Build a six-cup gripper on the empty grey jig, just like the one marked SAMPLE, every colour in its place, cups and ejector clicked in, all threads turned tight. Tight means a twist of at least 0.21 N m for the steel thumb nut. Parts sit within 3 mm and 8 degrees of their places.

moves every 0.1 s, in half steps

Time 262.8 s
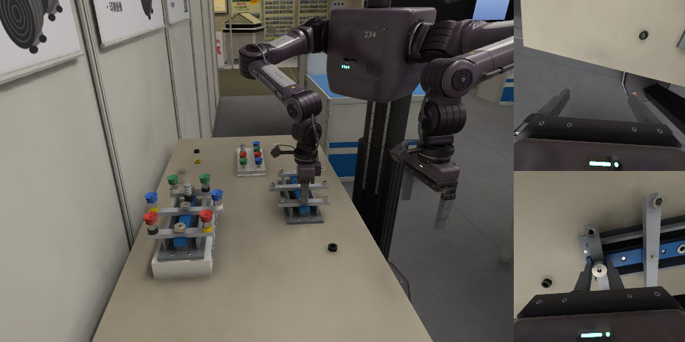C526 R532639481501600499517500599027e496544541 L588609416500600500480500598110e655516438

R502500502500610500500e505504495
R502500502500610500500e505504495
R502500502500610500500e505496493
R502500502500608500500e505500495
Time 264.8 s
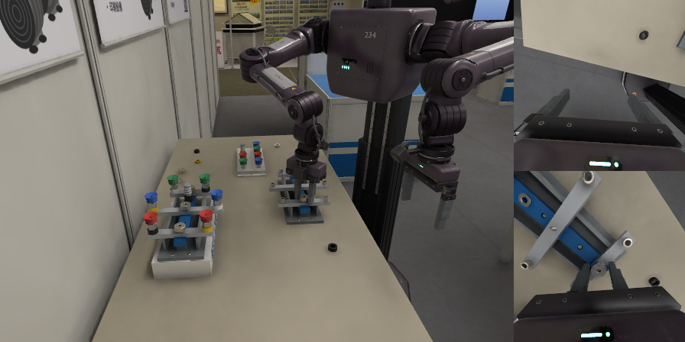C526 R532639481499600500581501441035e497547541 L588609416500600500480500598110e655516438

R499498504500426498500
R500498502500404500500
R502498502498392500500e504466486
R502498502500388500500
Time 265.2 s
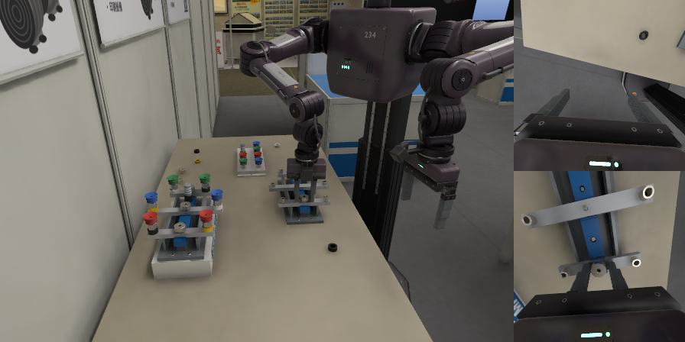C526 R532639481500600499600500505035e497540539 L588609416500600500480500598110e655516438

R500498502500388500500
R499498504500388498500
R499498504500388500500e513466484
R499498504500388500500
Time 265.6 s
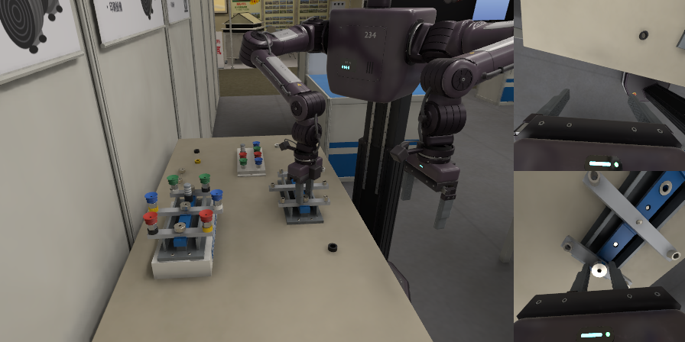C526 R532639481500600500561500579035e498533536 L588609416500600500480500598110e654516438

R500500502500388500500
R499500504500388500500e517466484
R501498504500388500500
R501498504500388498500e523462483
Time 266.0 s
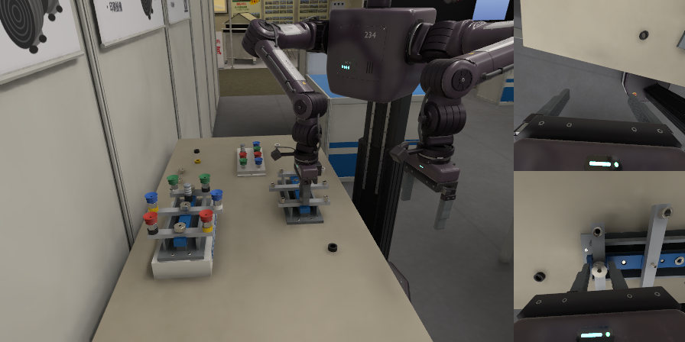C526 R532639481500600501480499598035e502525533 L588609416500600500480500598110e655517438

R500496502498388498500
R498498502498388500500e513484492
R499500504500388500500e505502497
R499498504500388500500e500510498
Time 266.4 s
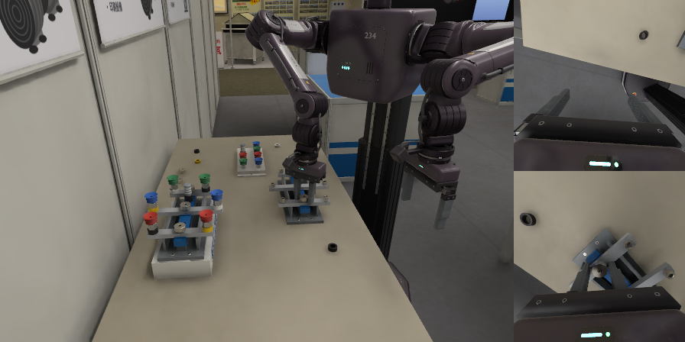C526 R532639481500600501413500549035e505521531 L588609416500600500480500598110e655517438

R500498502500388500500e500506498
R502500502500388500500e503506496
R501498504500388500500e502502498
R500498502500388498500e505500497
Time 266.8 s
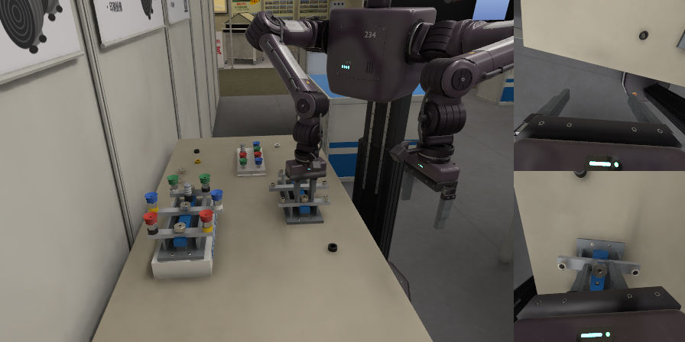C526 R532639481499600501406500466035e505521531 L588609416500600500480500598110e655516438

R500498502500388498500e502500498
R500498502500388500500e505498497
R499500504500400500500e505498497
R502498502500418500500e500506498
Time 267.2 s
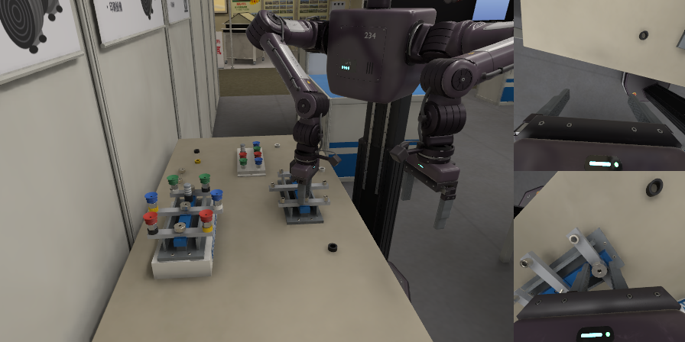C526 R532639481499600501461501408035e505521531 L588609416500600500480500598110e655517438

R502498502500446500500
hold
R499500504500496500500
hold
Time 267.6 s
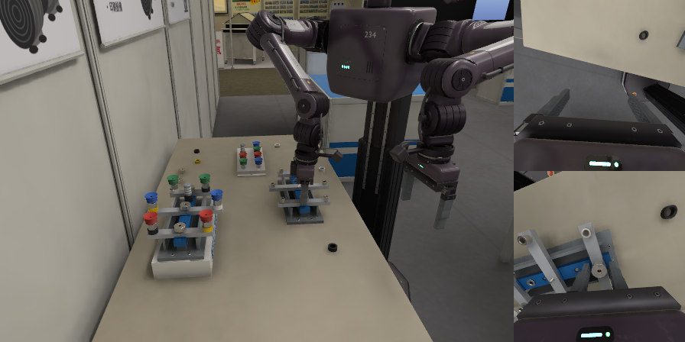C526 R532639481499600501484501401035e505521531 L588609416500600500480500598110e654516438

R499498504498500500465
hold
hold
hold
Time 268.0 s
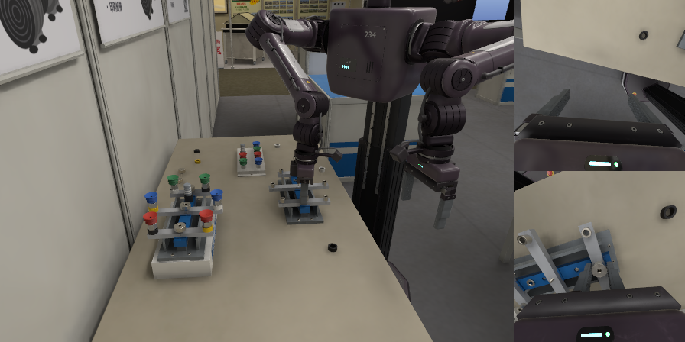C526 R532639481499600500484500401027e505521531 L588609416500600500480500598110e654516438

hold
R500498502500518500500
R502498502500544500500
R502498502500570500500
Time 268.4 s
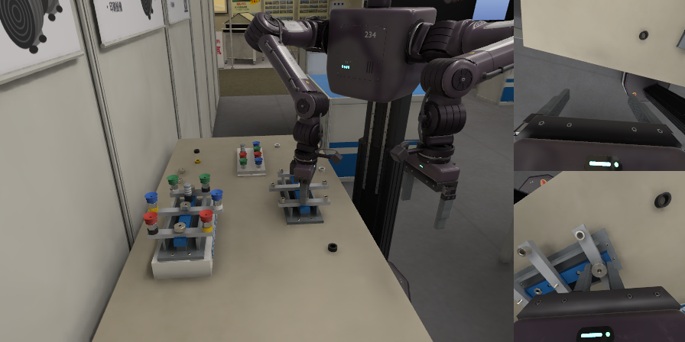C526 R532639481499600500462500407027e504522532 L588609416500600500480500598110e655516438

R500498502500592500500
R502498502500604500500
R502498502500608500500
R502498502500606500500
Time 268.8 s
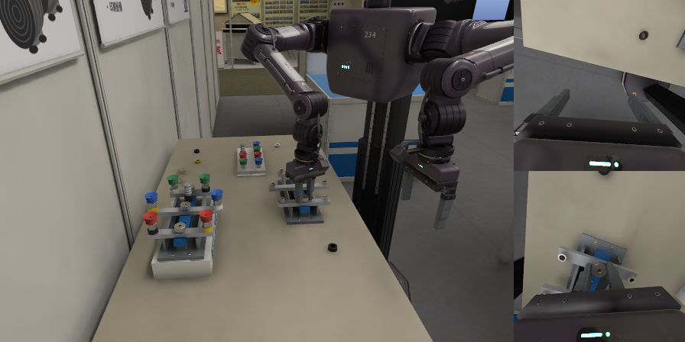C526 R532639481499600501408500462027e500530535 L588609416500600500480500598110e655516438

R502498502500606498500
R502500502500606500500
R502500502500608500500
R502500502498608500500
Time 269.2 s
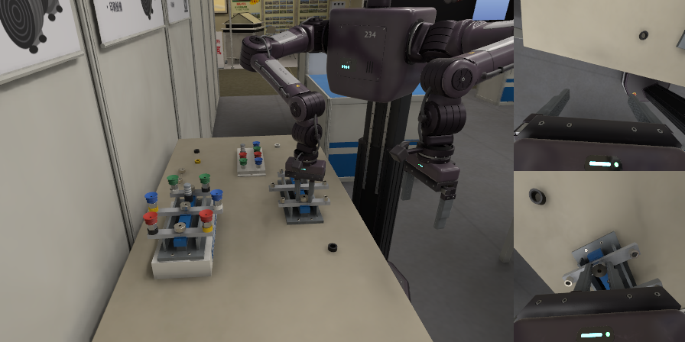C526 R532639481500600501409500541027e498538538 L588609416500600500480500598110e655516438

R502500502498606500500
R502500502500606500500
R502500502500606500500e501524504
R502500502500606500500e500504502
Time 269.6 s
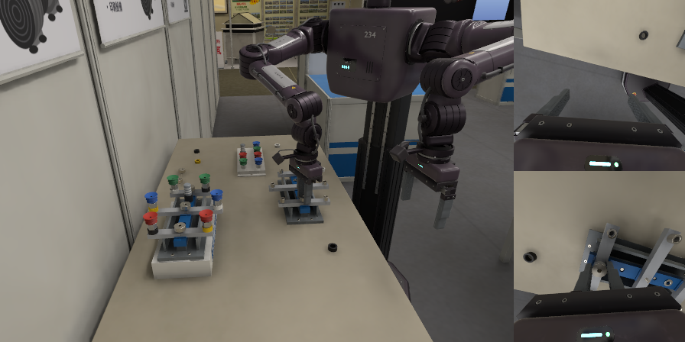C526 R532639481501600500467500595027e496544540 L588609416500600500480500598110e655516438

R502500502500606500500e500498500
R502500502500596500500e503498496
R502500502500578500500
R502500502500570500500e502512502
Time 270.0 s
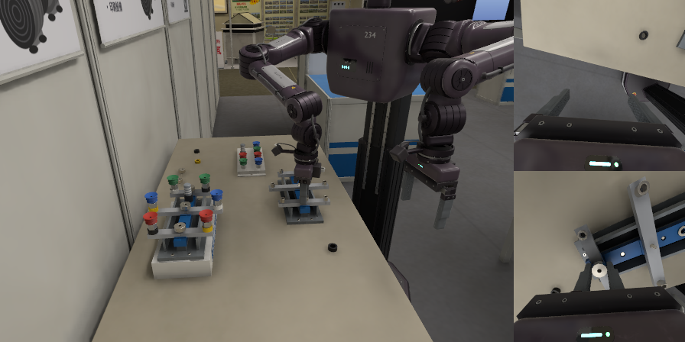C526 R532639481501600500534500594027e496544541 L588609416500600500480500598110e655516438

R502500502500568500500e503496496
R500500502500568500500
R500498502500568500500e503498496
R499498504500570500500e503496496
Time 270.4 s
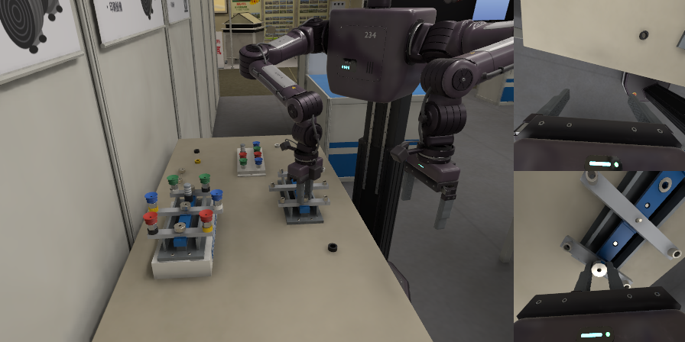C526 R532639481500600499575500566026e496544540 L588609416500600500480500598110e655516438

R499498504500570500500
R501498504500572500500e502504498
R501498504500572500500e503496496
R501498504500562500500
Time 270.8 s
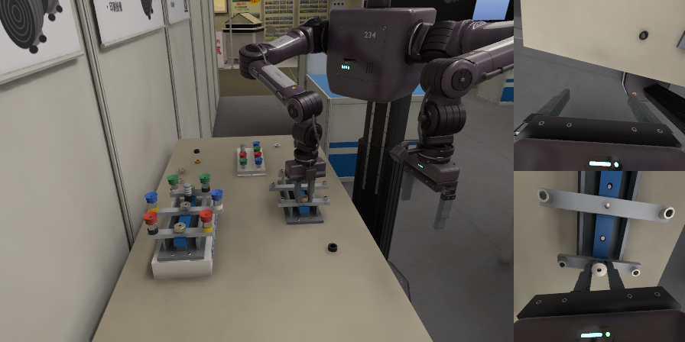C526 R532639481500600499598501519027e496544540 L588609416500600500480500598110e655516438

R501498504500550500500e502506500
R501498504500538500500e503496496
R502498502500528500500
R502500502500518500500e503496496
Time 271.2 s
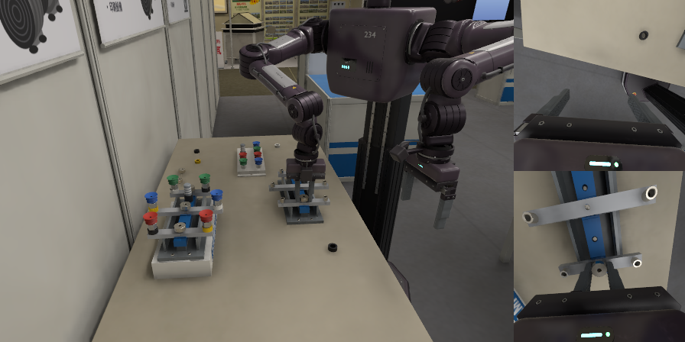C526 R532639481499600500600501494027e496544540 L588609416500600500480500598110e655516438

hold
hold
R503498505500502500514
hold
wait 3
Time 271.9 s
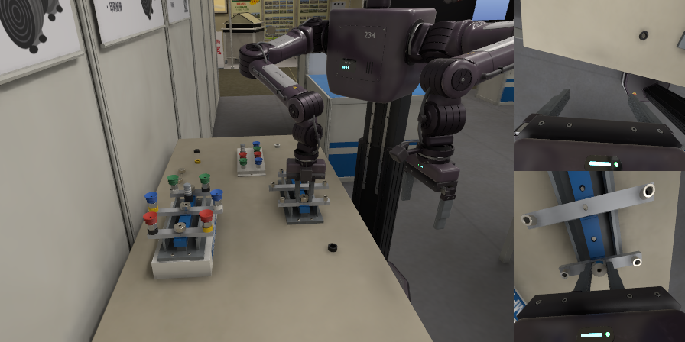C526 R532639481499600499600501493027e496543540 L588609416500600500480500598110e655516438

hold
hold
R498500502
R498500502
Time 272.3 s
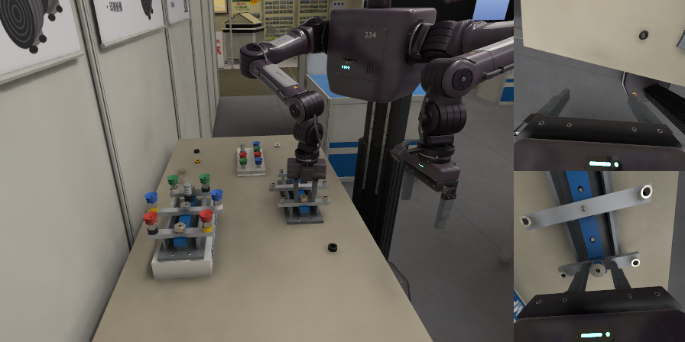C526 R532639481499600499600501492041e497543540 L588609416500600500480500598110e655516438

R497490504
R495474505e493478503
R475464516498504500500e482458511
R448460533500510500500e467458533
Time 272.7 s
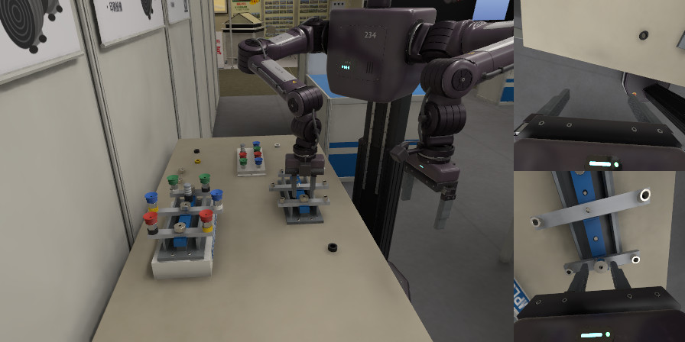C526 R530635482499600499600501491041e494539541 L588609415500600500480500598110e655516438

R422468549500520500500e455472556
R404486556500530498500
R398498561500538498500
R398502561500540500500
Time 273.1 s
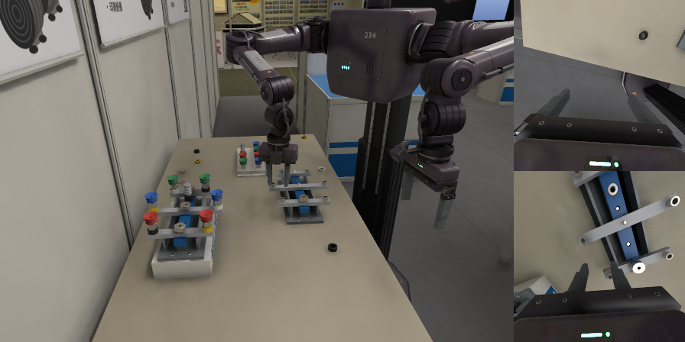C526 R510631493500600499595500470041e484535557 L588609416500600500480500598110e655517438

R398504561500540500500e470500576
R398504561500540500500e477494571
R398504561500540500500
R398504561500540500500
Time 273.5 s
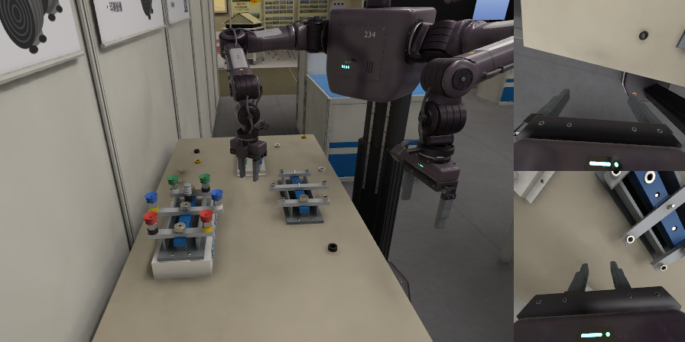C526 R487632506500600499582500442041e478534575 L588609416500600500480500598110e655516438

R396504561500540500500
R396502561500540500500
R398504561502540500500e498500538
R400504562502540500500e500498528
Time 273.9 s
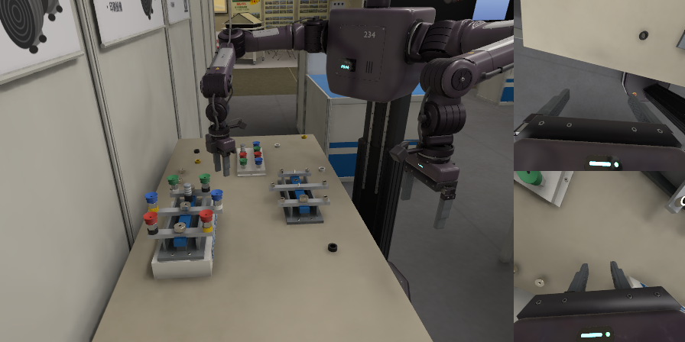C526 R464633520500600500560500420041e477535587 L588609416500600500480500598110e655517438

R398502561500540500500e499502520
R398502559500540502500e502502514
R400506560500538502500e500506500
R400506560500536500500e502510488
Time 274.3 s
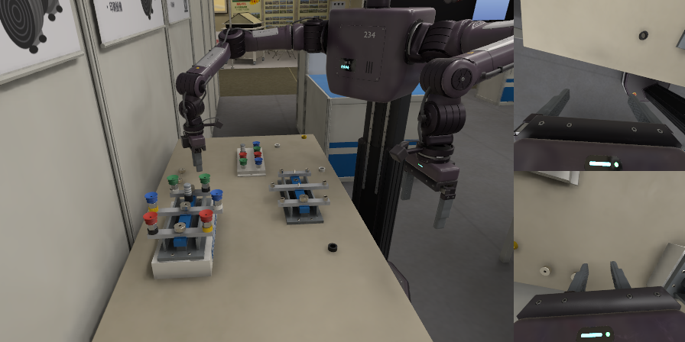C526 R441634532500600500533500406041e477535591 L588609416500600500480500598110e655516438

R409512555500528500500e504512476
R424520545500518502500
R449524529500508502500
R475526516
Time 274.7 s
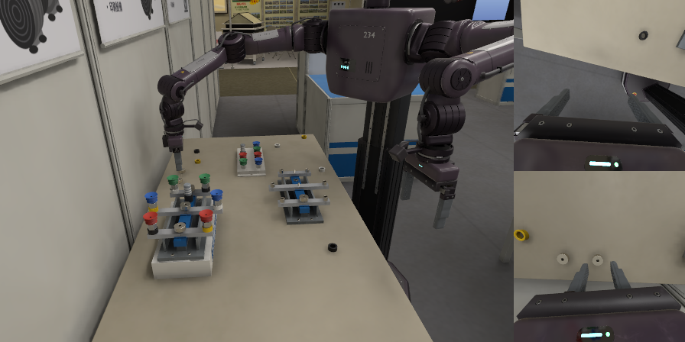C526 R424638542500600500518499402041e477539586 L588609416500600500480500598110e655517438

R493518507
hold
R502498502
hold
hold
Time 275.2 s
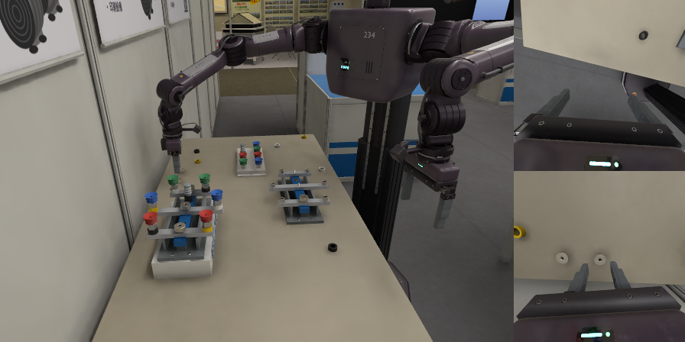C526 R423641543500600500519500402041e477540585 L588609416500600500480500598110e655517438

hold
hold
R506498501
hold
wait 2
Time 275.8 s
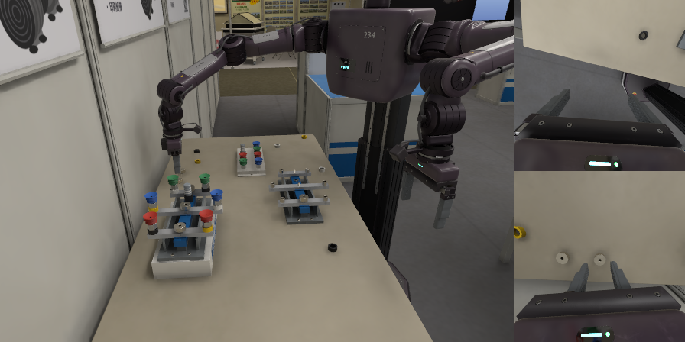C526 R423641543500600500519500402041e477540585 L588609416500600500480500598110e655517438

R502514500
R500532498
R502542500
R502544500500500500500
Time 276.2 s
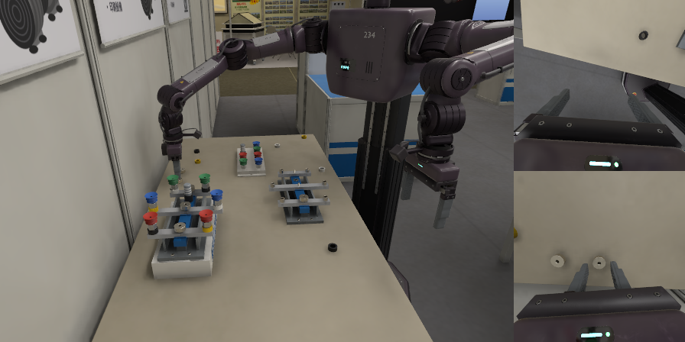C526 R423647542500600500519500402041e478544581 L588609416500600500480500598110e655516438

R504536503
R504522503
R504508503
hold
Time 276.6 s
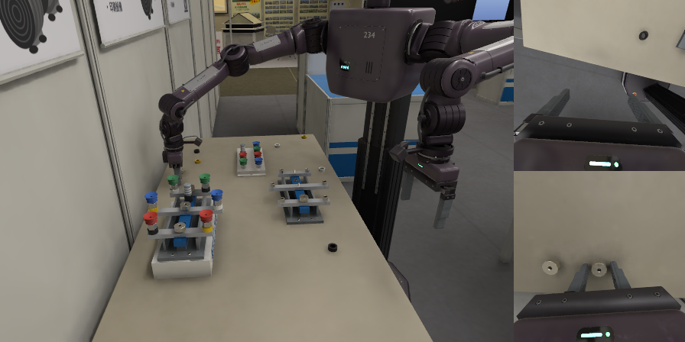C526 R423653542500600500519500402041e479548578 L588609416500600500480500598110e655517438

hold
R502498502500500500460
hold
hold
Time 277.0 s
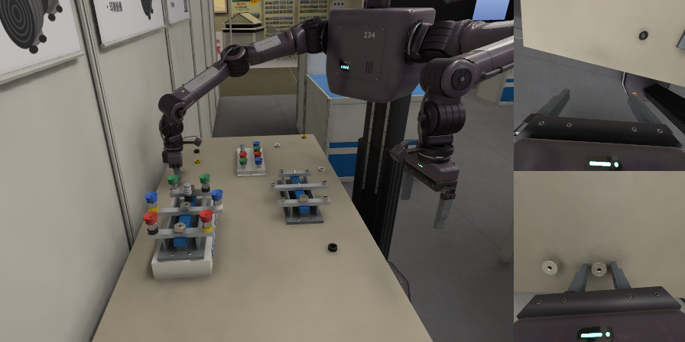C526 R422653542500600500519500402041e480548577 L588609416500600500480500598110e655517438

hold
hold
hold
R506494503
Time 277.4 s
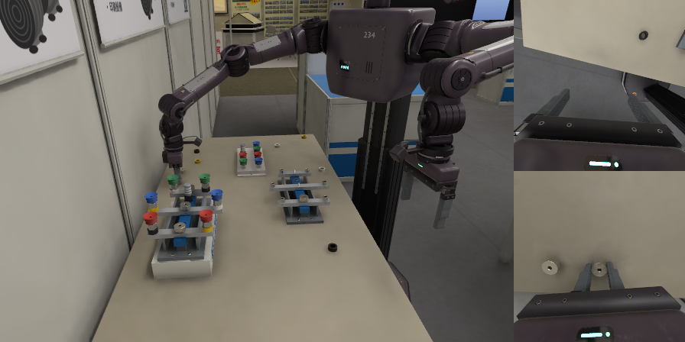C526 R422653542500600500519500402027e480548577 L588609416500600500480500598110e655517438

R510482500
R521470495500498500500
R548462489500486500500
R576458479500472500500e490458551
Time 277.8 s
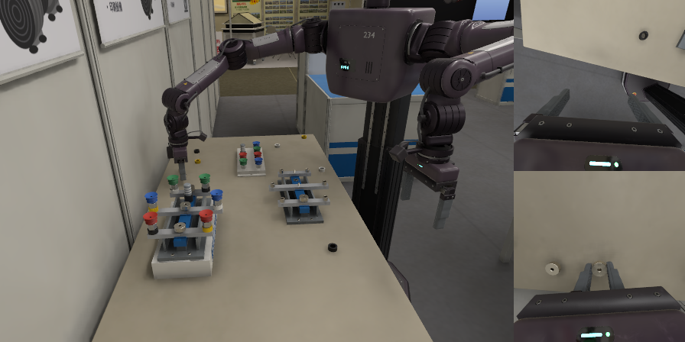C526 R430646540500600500526500403027e478544585 L588609416500600500480500598110e655517438

R589464475500456500500e492462537
R591474473500444498500e497478522
R589480473500440498500e497486510
R585482471500440498500
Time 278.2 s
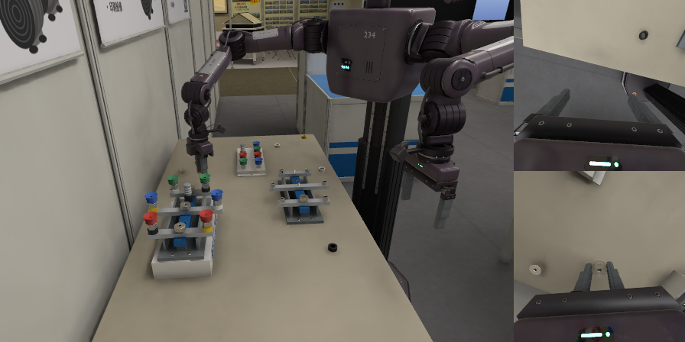C526 R449641534500600500563500423027e477537593 L588609416500600500480500598110e655516438

R587482471500438500500
R587480475500438500500
R587480475500440500500
R587482473500440498500
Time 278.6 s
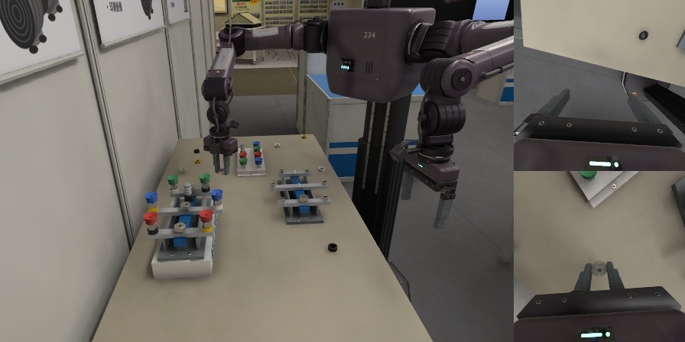C526 R468637527499600500592501460027e477534593 L588609416500600500480500598110e655517438

R587482473500438498500e498488471
R585482473500440500500e499484465
R585480473500440500500e500486462
R587480473500440498500e503490456
